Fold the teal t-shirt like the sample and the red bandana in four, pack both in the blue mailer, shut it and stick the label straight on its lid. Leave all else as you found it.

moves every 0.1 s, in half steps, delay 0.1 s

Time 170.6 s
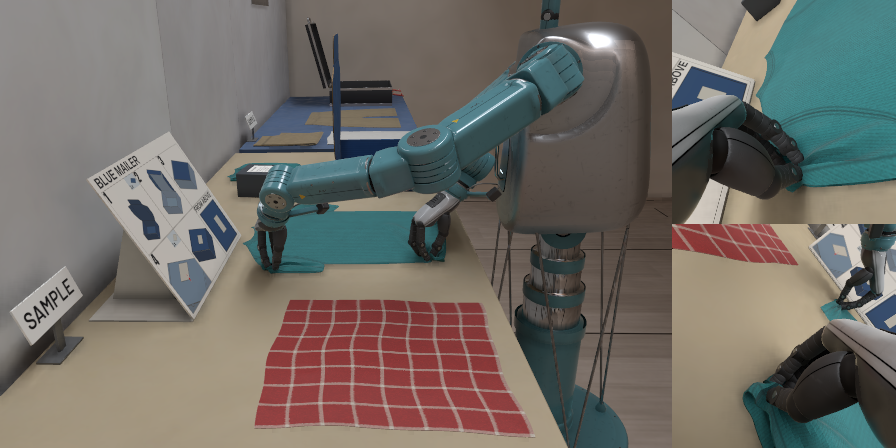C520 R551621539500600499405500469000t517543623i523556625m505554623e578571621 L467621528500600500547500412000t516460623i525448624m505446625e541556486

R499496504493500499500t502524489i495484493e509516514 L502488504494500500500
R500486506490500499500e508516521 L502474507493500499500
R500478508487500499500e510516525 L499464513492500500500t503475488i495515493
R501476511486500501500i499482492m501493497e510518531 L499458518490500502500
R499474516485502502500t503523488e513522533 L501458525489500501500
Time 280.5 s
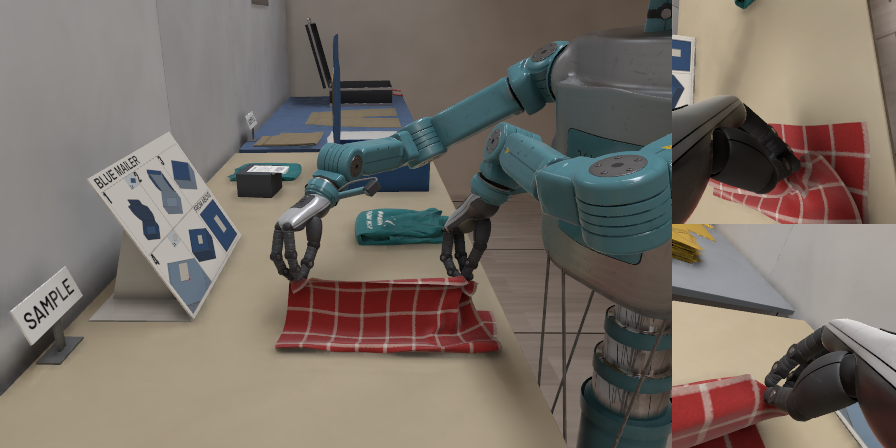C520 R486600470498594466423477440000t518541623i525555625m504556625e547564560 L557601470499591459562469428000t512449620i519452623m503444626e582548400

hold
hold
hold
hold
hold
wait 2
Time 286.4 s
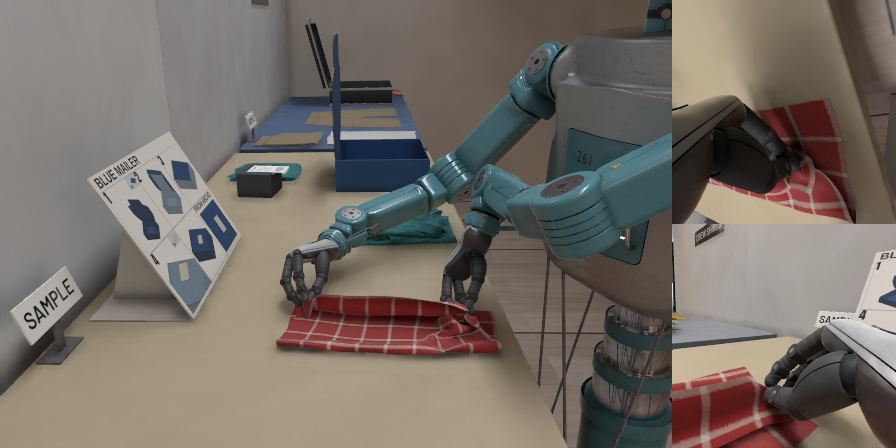C520 R488616479498563422417455467000t518542623i525555625m504556625e567585563 L558616467497556417563436455000t511448620i519452623m502444626e581561427

R497466473509500502500 L499476472513500501500
R497462470510500501500e451446521 L500476467514500499500
R497464468510500501500e444436517 L498478466515500498500
R498468466510498501500e455448502 L498480463514498499500
R498470458508498500500e472478480 L499484459514498499500
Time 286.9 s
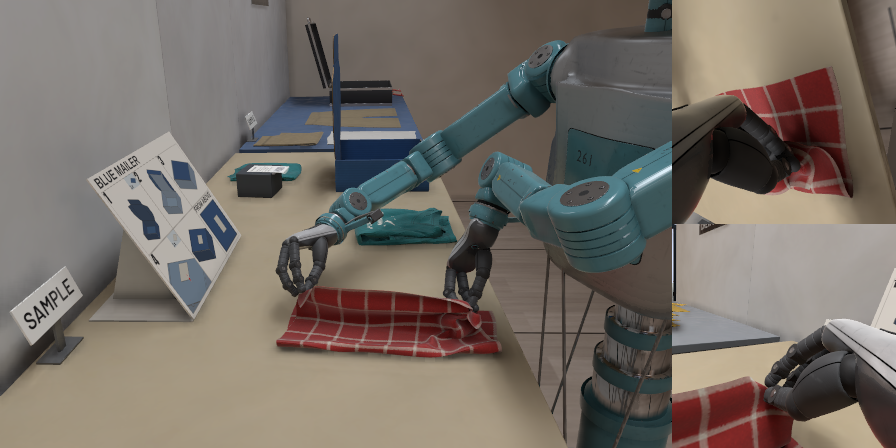C520 R487607472497569428418457463000t518542623i525555625m504556625e557573567 L558611460497566425562442447000t511448620i519452623m502444626e582559414

R498472449508498500500 L499484456511500499500
R497474443507498501500 L499486453511500499500
R495476446509498502500 L498488455511498499500
R498480455509498502500 L498492460510500498500
R498486466507500501500 L499494472508500500500
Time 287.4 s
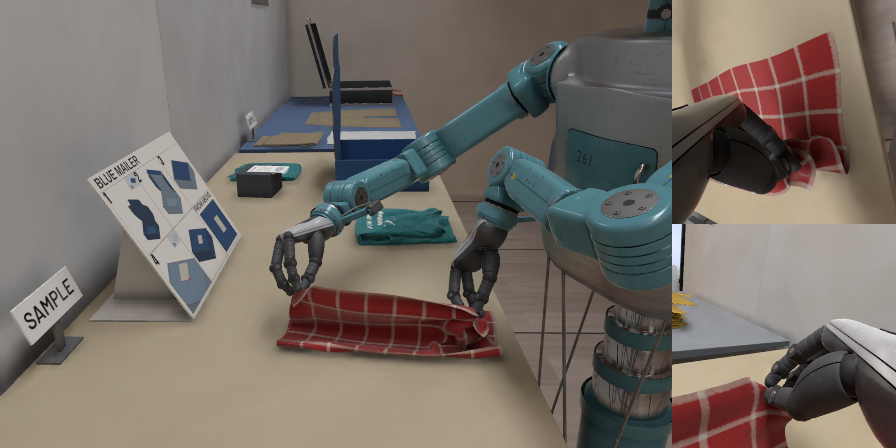C520 R486601458498574433419459458000t518542623i525555625m504556625e552571559 L558607449498574432563448441000t511448620i519452623m502444626e587557398

R498498490500500500500 L500500492500500500500
R499510513494502500500 L501506511492500500500
R502522534490502499500 L501514528486500501500
R503528544486502498500 L502520537483498501500
R504534547486502498500e509496538 L502522540483498501500
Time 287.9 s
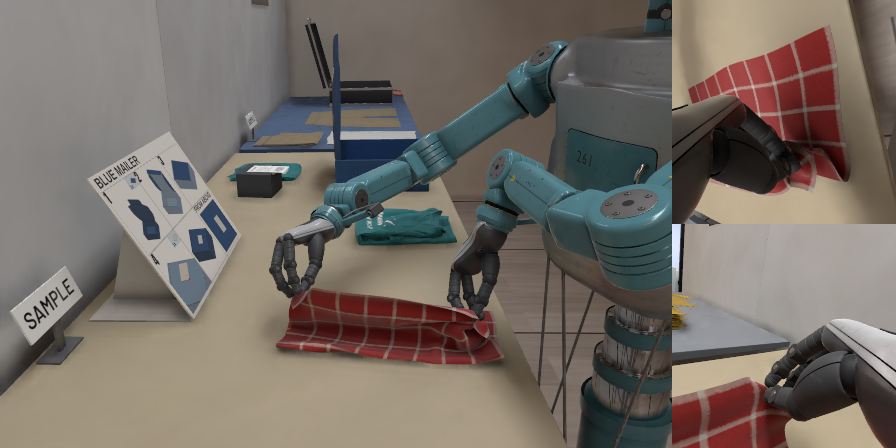C520 R486602460497572431419458460000t518542623i525555625m504556625e552572558 L558609450497571429562446444000t511448620i519452623m502444626e587557398

R501538544486504498500 L502522537483500501500
R500538535487504496500 L503522530486500501500
R500540530487504496500 L503524524487500499500
R501538523487502496500 L502522518489500501500
R501536520489502498500 L503520514490502502500
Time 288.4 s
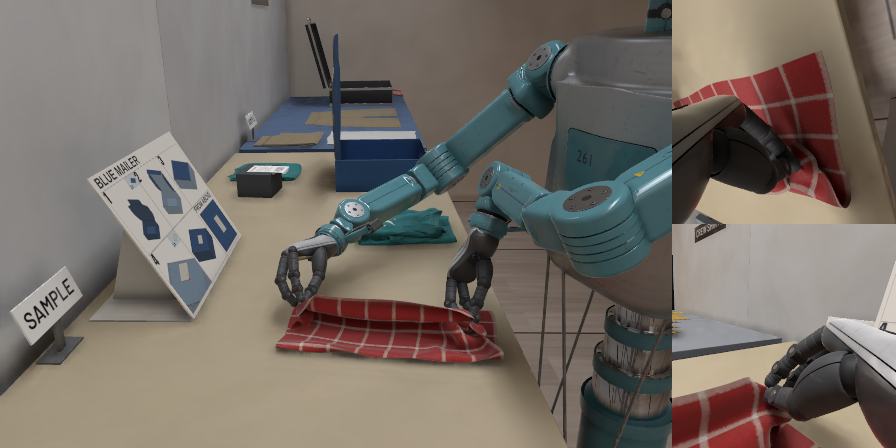C520 R487612469497563422416456468000t518542623i525555625m504556625e560579561 L558614457498560420563439452000t511448620i519452623m502444626e583560413

R501528514493504499500 L502516510493500502500
R500522508496502499500 L502512507494500500500e503512514
R500512503 Le505512507
L501502501
hold
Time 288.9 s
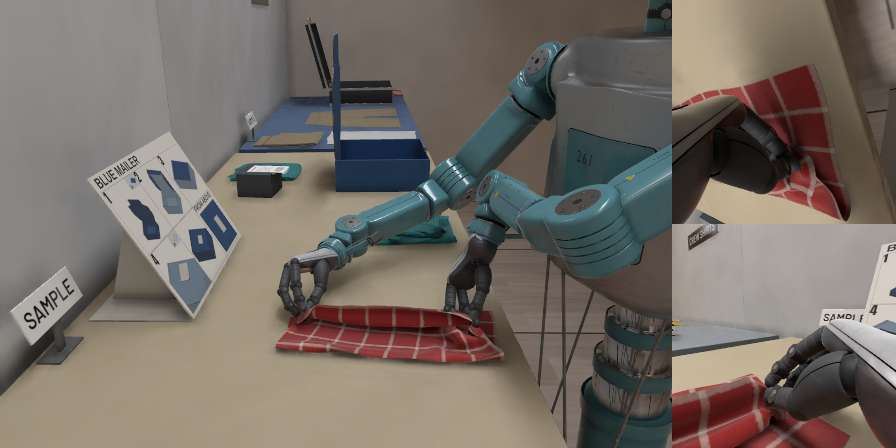C520 R487618472497559419415456471000t518542623i525555625m504556625e567586556 L559617459497556417563436455000t511448620i519452623m502443626e583563418

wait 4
R497500500
hold
hold
Rt502521490i495485493
hold
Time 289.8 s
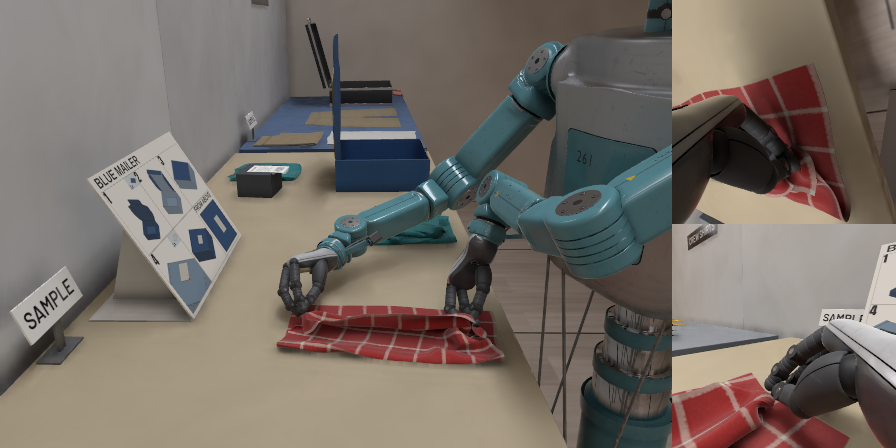C520 R487618472497559419415456471000t515550620i524551624m504551623e566586556 L559617459497556417563437455000t511448620i519452623m502444626e583563418

hold
Ri495492496
hold
Rt502508496i496495497m500496498
Rt503509495i497491496m501495498
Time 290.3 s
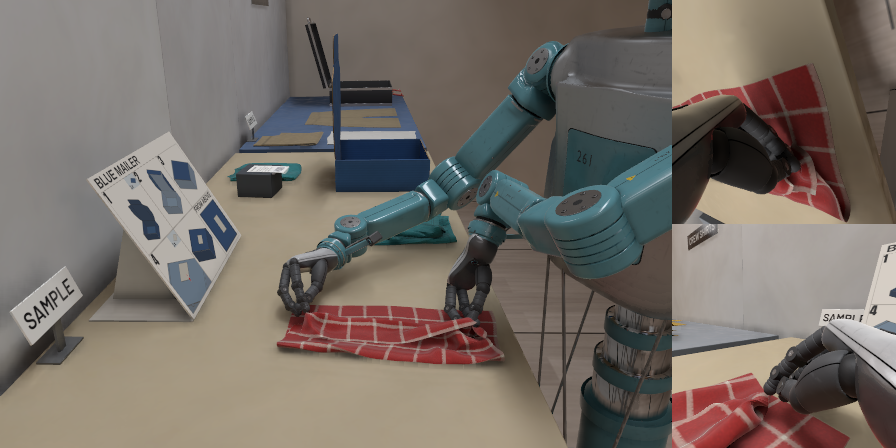C520 R487618472497559419415456471000t515556618i523546622m504552623e566586556 L559617459497556417563437455000t511448620i519452623m502444626e583563418

R501498501m501495498 Lt507485492e507510498
R500498503t503501499i498496498m501498499 L500502500t506494497i501507497m502508496
R500498506t501487505i499504501m500503501 Lt504508503i501497501m502502498
R500498506t501480506i500511502m500506501 Lt504517505i501489502m502497499
R500498506t501480506 Lt503517505i501490502m502498499
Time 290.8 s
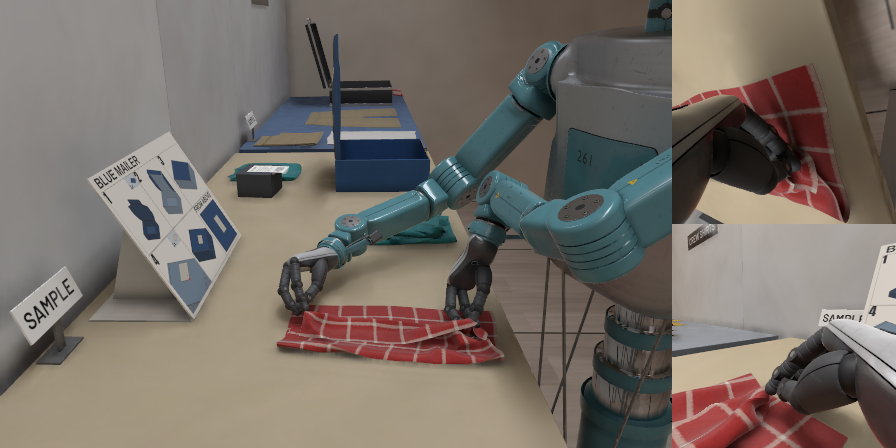C520 R487617472497559419415456471000t514555618i522548623m504553624e566586556 L559617459497556417563437455000t512449620i521452623m503443626e584565418

R500496506t501478506i499512502m500507501 L500500503t505522504i501488502m501494499
R500496506t500478506i501511504m500506502 Lt502509502i500495501m500497500e507510501
R502494507t500476506i501515505m500509503 Lt500506500i500493500m500494500
R502494507t499476506i503514505 Li500496500m500497500
R502494507t499474506i503517505m500511503 L499500501t500504499i500494500m500495500e503508500
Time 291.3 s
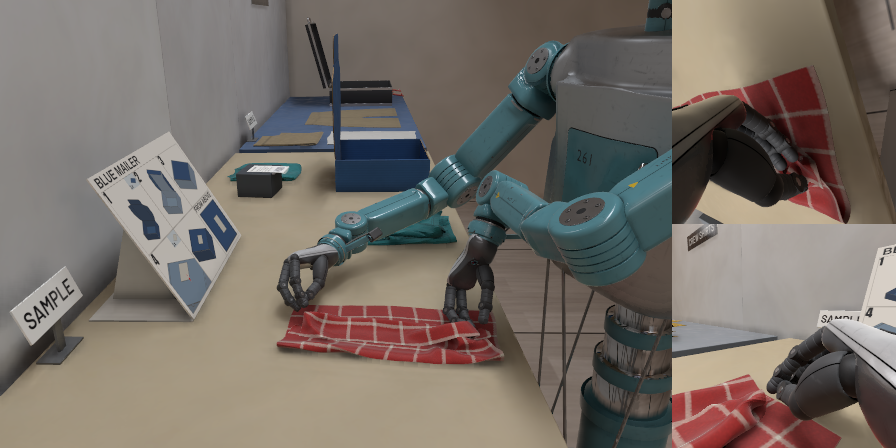C520 R487616474497559419415456471000t514554617i522549622m504554623e567586558 L559617460497556417563437455016t515470625i521439625m504438625e585566418

R502492504504500498500t499476506i503515505m500509503 L499500507503500500500t500502500i500497500m500498500e506512503
R502486504514502497500t500481503i501512502m500509501 L501498517506500500500t500504500i500496500m500496500
R502482504521504498500t500494501i499504500m500503500 L504498525508500500500i500497500
R505486507521502498500t501494501i498505499m500505500e447426549 L504498531508500500500t500503500i500497500m500497500
R505486507514502497500e463444531 L503498530508500500500i500498500
